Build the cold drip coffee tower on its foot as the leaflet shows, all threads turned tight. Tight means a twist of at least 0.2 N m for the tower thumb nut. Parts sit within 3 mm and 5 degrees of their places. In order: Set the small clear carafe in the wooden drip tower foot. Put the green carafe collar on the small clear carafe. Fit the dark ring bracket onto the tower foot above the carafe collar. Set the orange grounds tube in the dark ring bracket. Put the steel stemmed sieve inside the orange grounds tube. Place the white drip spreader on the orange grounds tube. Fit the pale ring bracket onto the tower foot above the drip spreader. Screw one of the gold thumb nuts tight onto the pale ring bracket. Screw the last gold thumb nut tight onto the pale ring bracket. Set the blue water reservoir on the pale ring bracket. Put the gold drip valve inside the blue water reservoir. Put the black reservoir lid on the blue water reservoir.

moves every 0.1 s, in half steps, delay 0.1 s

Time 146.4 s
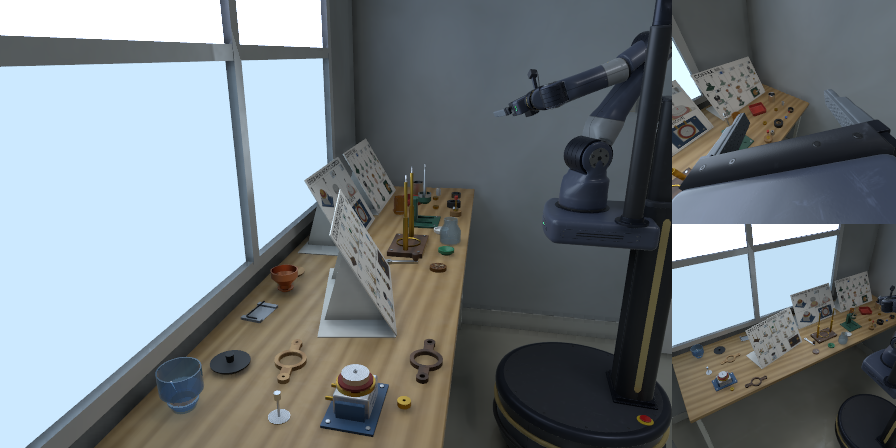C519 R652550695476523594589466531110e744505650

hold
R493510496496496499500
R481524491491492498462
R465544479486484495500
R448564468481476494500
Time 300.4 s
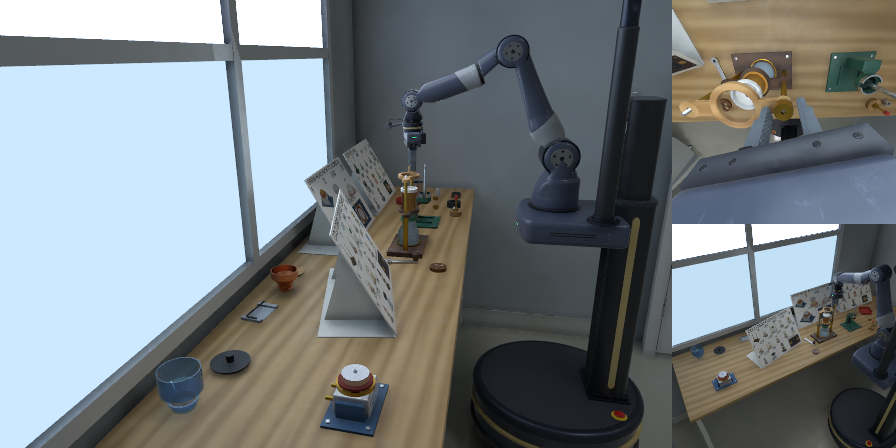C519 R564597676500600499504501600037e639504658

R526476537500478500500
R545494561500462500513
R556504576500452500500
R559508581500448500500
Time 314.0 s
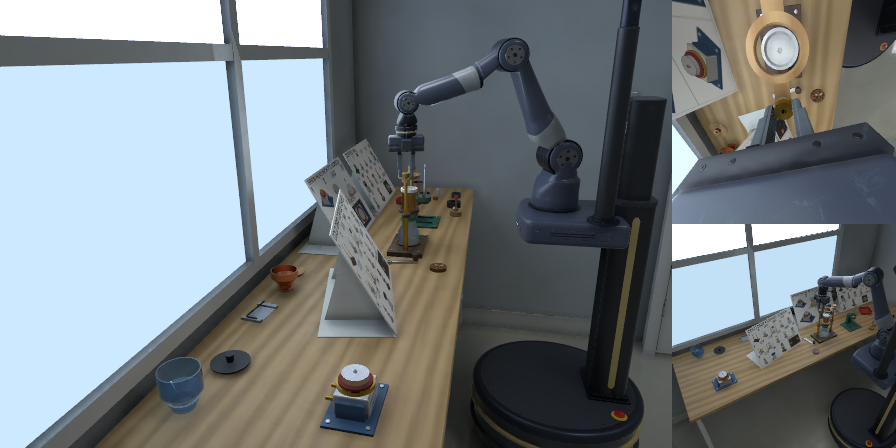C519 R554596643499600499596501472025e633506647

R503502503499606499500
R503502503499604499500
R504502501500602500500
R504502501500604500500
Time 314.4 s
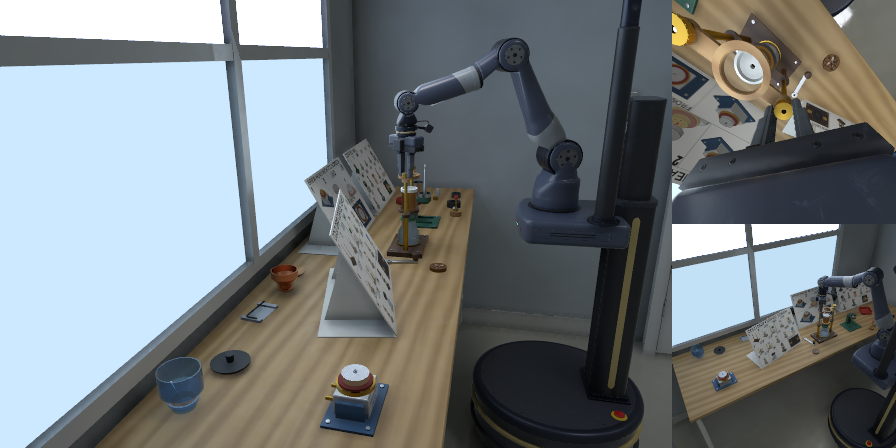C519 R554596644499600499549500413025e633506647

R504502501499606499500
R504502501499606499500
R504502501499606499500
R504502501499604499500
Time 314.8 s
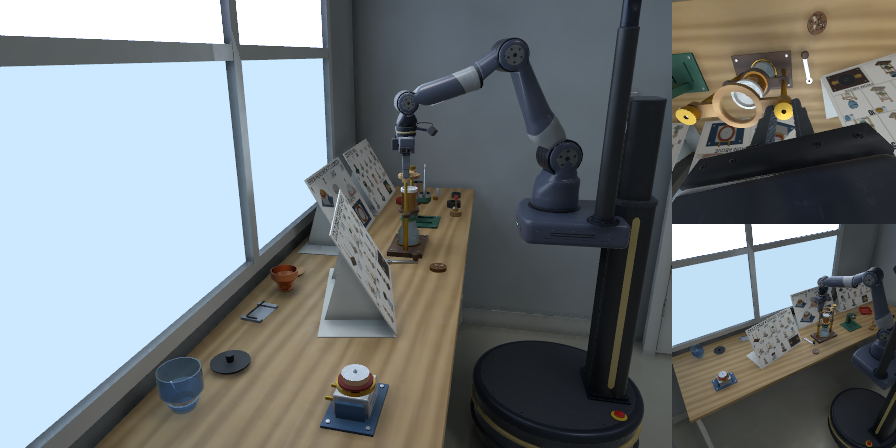C519 R554596644499600500473499404025e633506647

R504502501499606499500
R504502501499604499500
R504502501497606500500
R503502500497606500500
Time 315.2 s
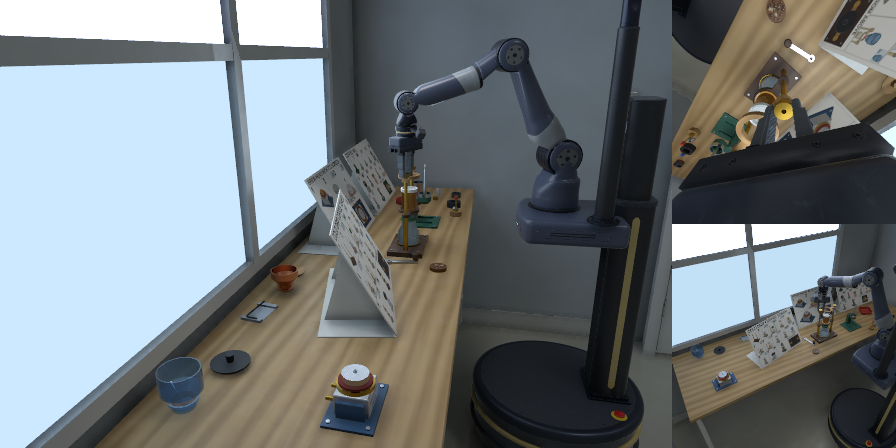C519 R554596644499600499413499451025e633506647

R503502500500604500500
R503502500500604500500
R503502500500606500500
R503502500500606500500
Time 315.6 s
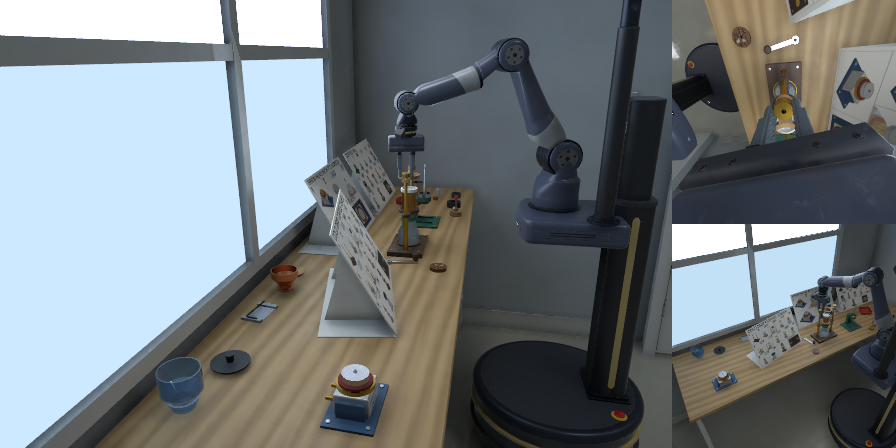C519 R554596644499600500404500527025e633506647

R503502500497604500500
R503502500497604500500
R503502500500602500500
R503502500500586500500
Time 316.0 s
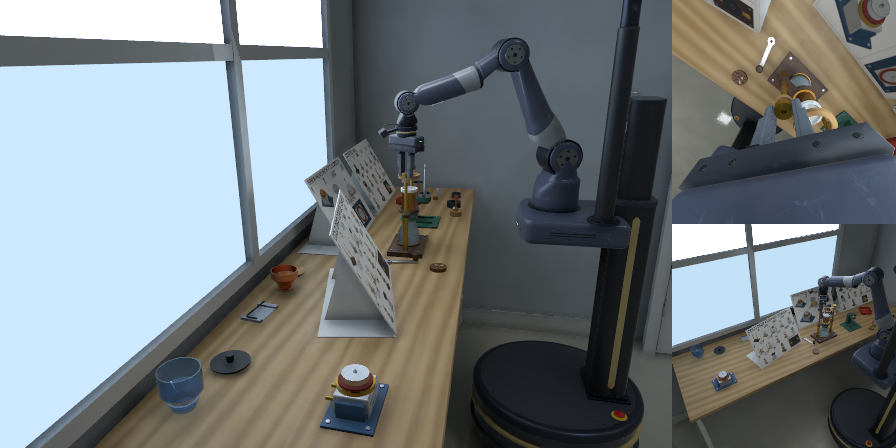C519 R555596644499600499449500586025e634506647

R503502500499564499500
R501502501499534499500
R501502501500512500500
hold
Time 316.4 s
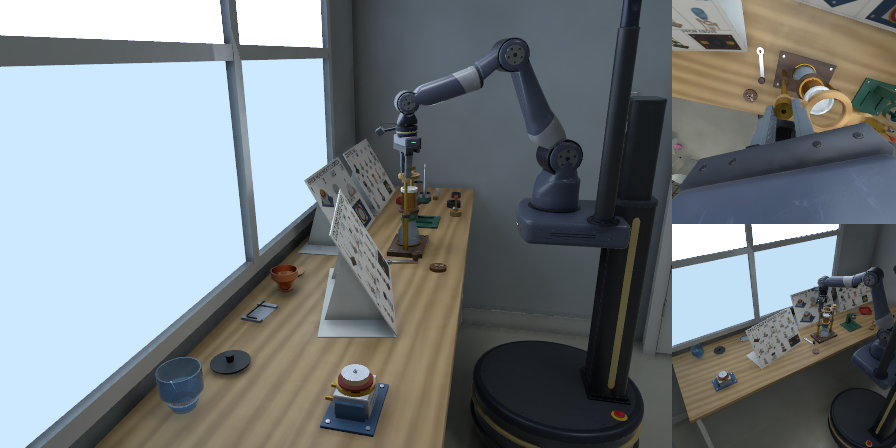C519 R555596644499600499477501597025e633506647

hold
R501502501500500500513
hold
hold
R503500500
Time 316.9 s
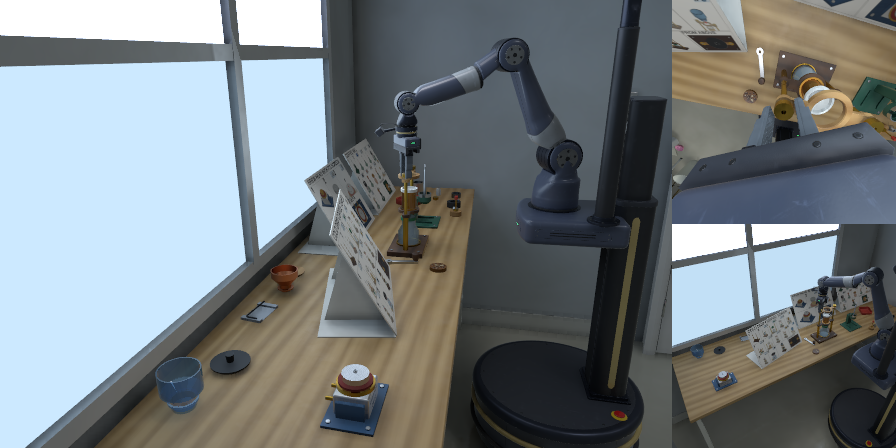C519 R554597644499600499477501597038e633506647

R503500500500496500500
R501498501500474500500
R501498501500448500500
R501498501500422500500
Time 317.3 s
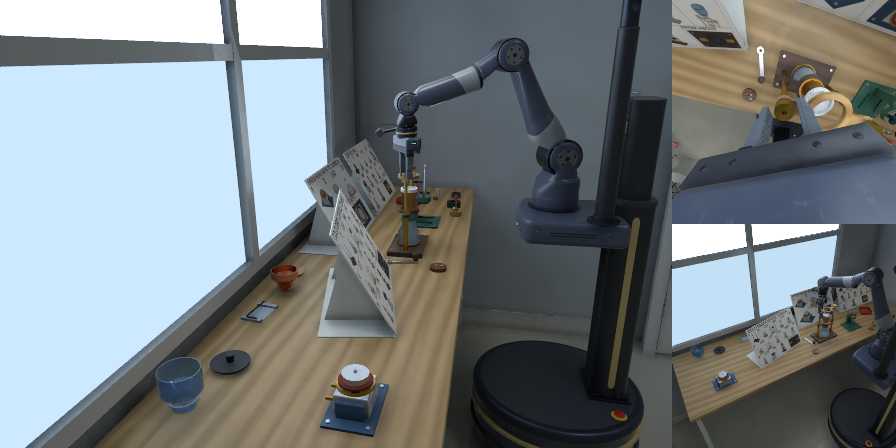C519 R554597644499600499464500593038e633506647

R503498500500400500500
R501498501500392500500
R503498503500390500500
R503500503499392501500
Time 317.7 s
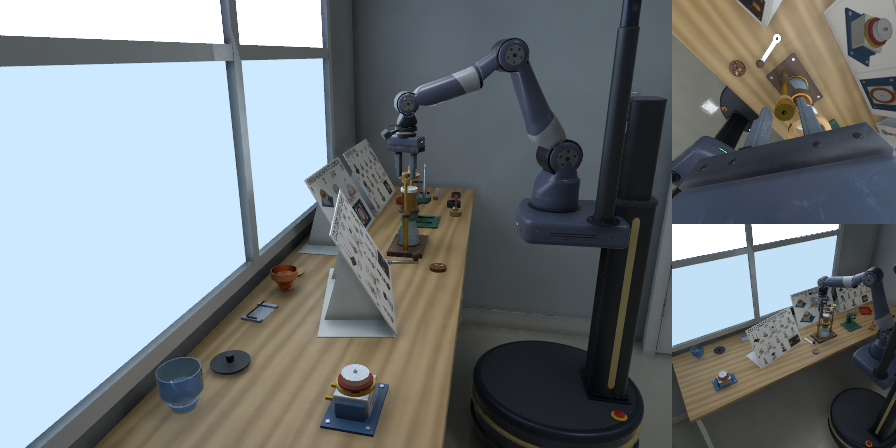C519 R554597644500600499410500544038e633506647

R503498500499390501500
R501498501500390500500
R501498501500388500500
R501500501500390500500
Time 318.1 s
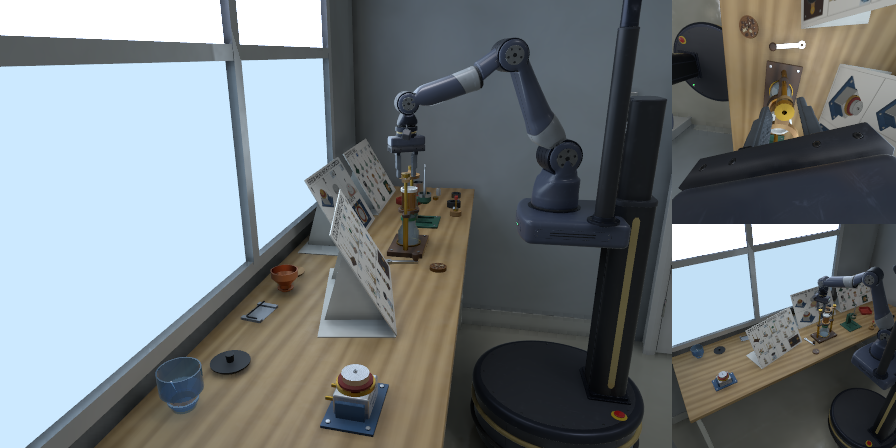C519 R555597644499600499404499473038e633506647

R503498500500390500500
R503498500500390500500
R501498501501388501500
R501498501501390501500
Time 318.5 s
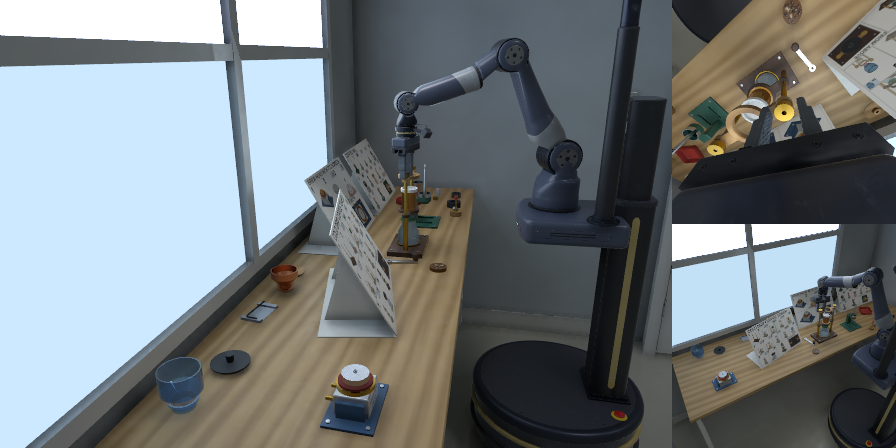C519 R555597644500600499465499406038e633506647

R501498501500390500500
R503500503500388500500
R503500503500388500500
R503498500500388500500
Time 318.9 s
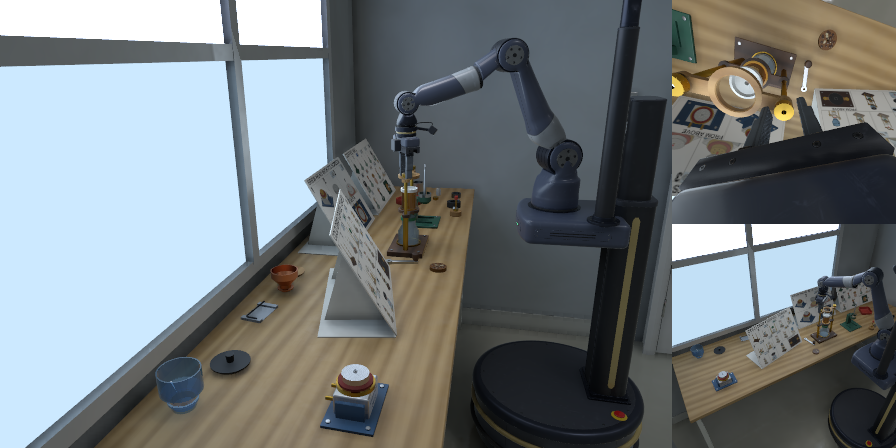C519 R554597644499600499535500406038e633506647

R501498501500388500500
R501498501500390500500
R501498501500390500500
R503498500499390501500
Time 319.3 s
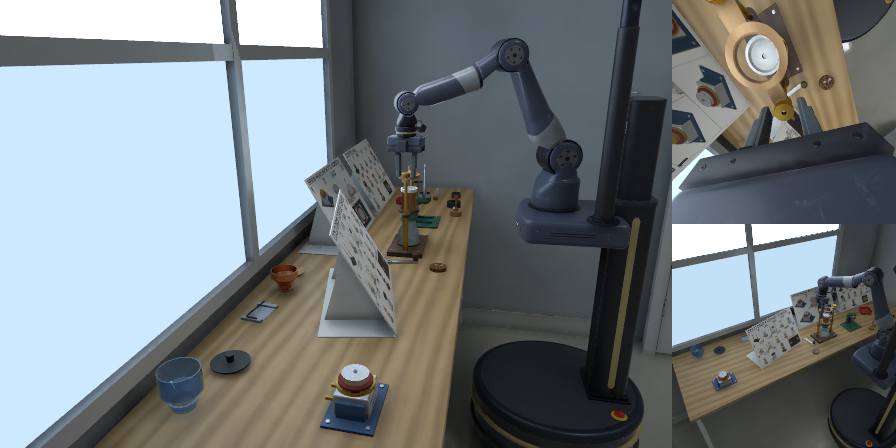C519 R554597644500600499597500474038e633506647

R503498500499390501500
R501498501501392501500
R501500501501392501500
R501500501500390500500
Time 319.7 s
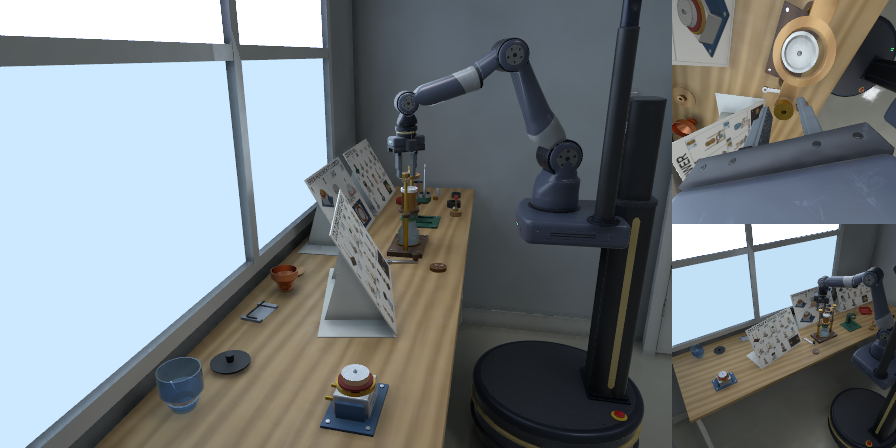C519 R554597644499600499584501554038e633506647

R503498503500394500500
R501498501500408500500
R503498500500432500500
R503498500500464500500
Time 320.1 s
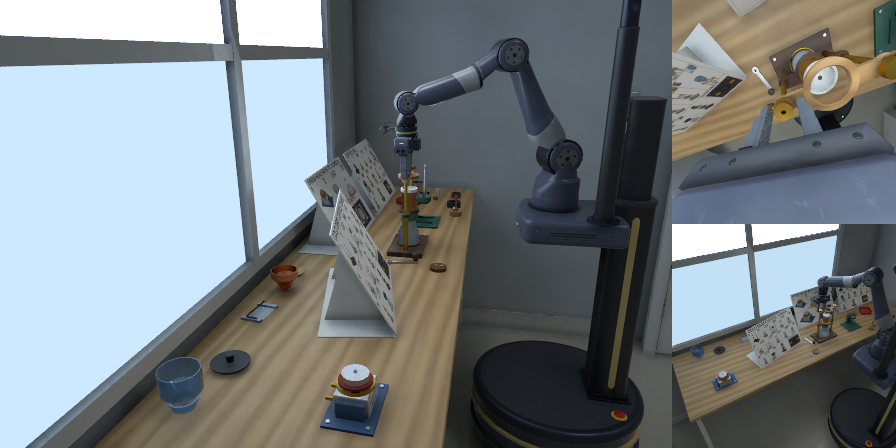C519 R554597644500600499533501594038e633506647

hold
R501498501499498501500
R501498501499500501462
hold
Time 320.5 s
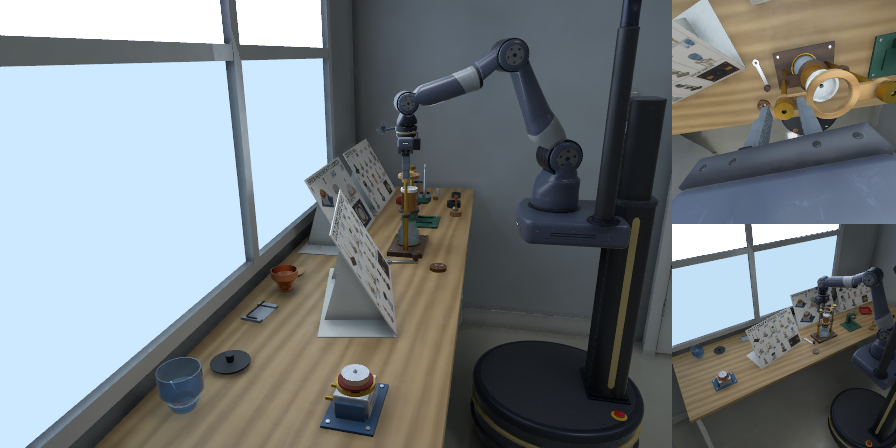C519 R555596643500600499517501599038e633506647

hold
R501500501
R501500501500504500500
R501500501500526500500
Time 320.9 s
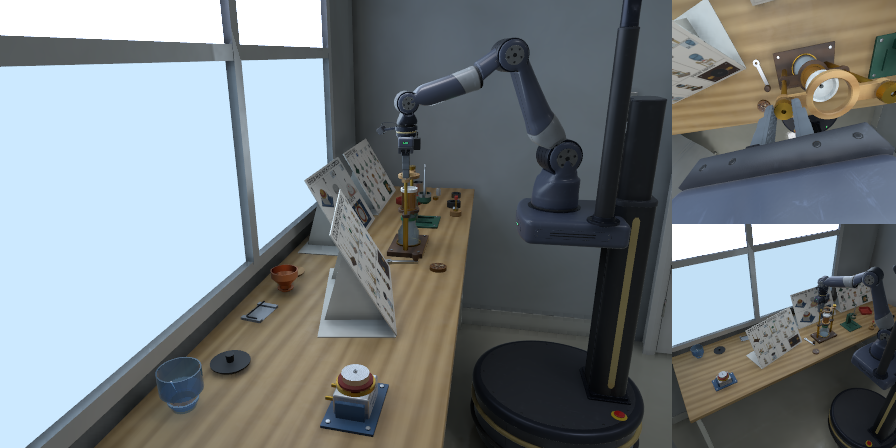C519 R555596644499600499518501598024e633506647

R501500501500552500500
R501500501500580500500
R501500501500600500500
R501500501500608500500
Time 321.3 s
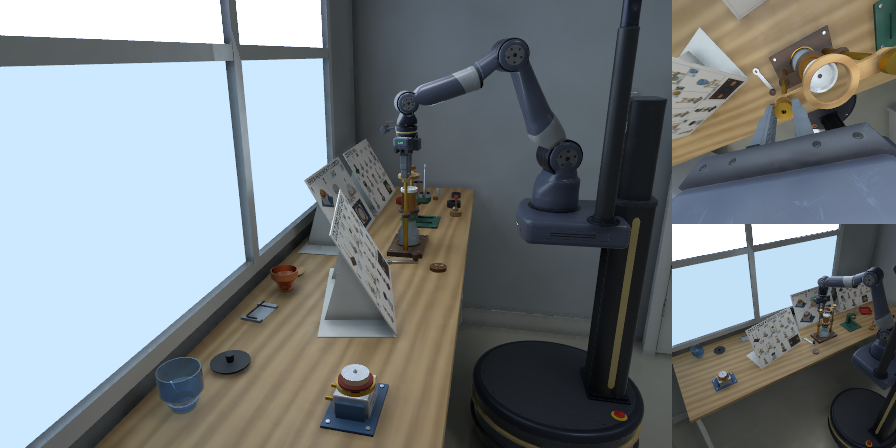C519 R555596644499600499559501581024e633506647

R501500501500612500500
R503500503499608499500
R503500503499612499500
R503500503500610500500
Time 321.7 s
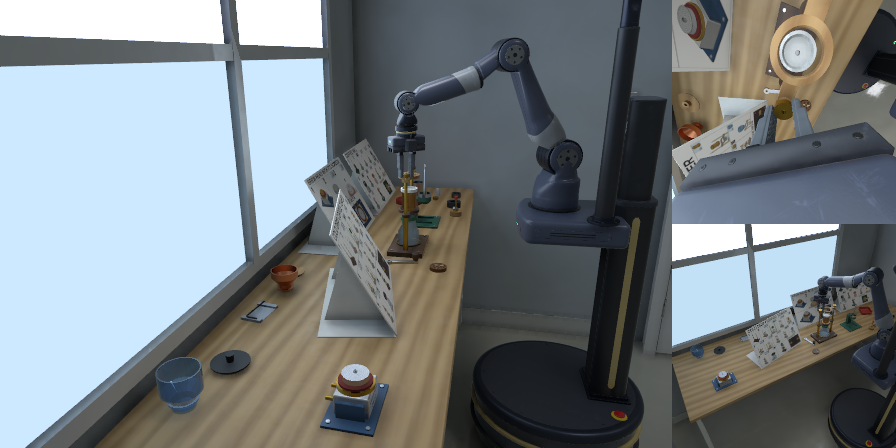C519 R554596644499600499599501510024e633506647

R503500503500612500500
R503500503499610499500
R503500503499612499500
R504500501499610499500
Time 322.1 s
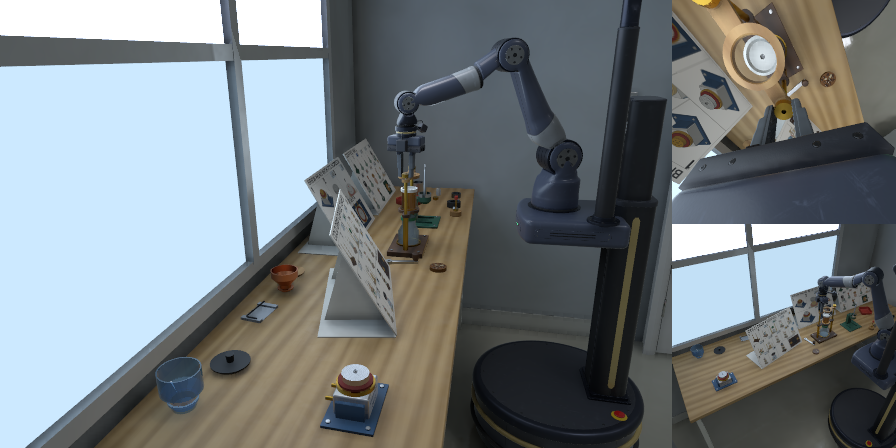C519 R554596644499600499574500433024e633506647

R504500501499610499500
R504500501499612499500
R504500501499610499500
R504500501499610499500
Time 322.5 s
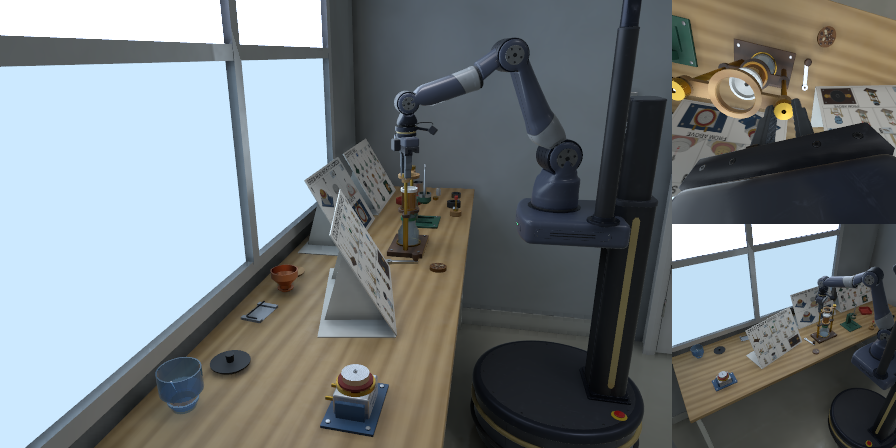C519 R554597644499600499511500401024e633506647

R504500501499610499500
R504500501499612499500
R504500501497610500500
R504500501497610500500
